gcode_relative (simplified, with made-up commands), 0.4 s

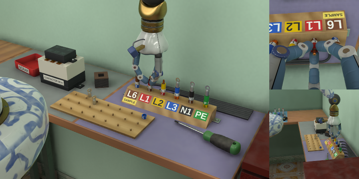R 577 -27 786, 0 0 -100, 44 90 0, 7, tips 0 -11 146, 10 6 145, -10 6 145. Base. Camera -151 -544 1243, 69 54 -48, 62 -78 1

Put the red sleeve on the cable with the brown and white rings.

G91 G1 X0.2 Y0.1 Z3.9 A0.0 B0.0 C0.0 S8.5
M100 (thumb) 0.0 -12.8 5.9
M100 (index) 17.2 9.5 10.9
M100 (middle) -17.1 9.5 9.9
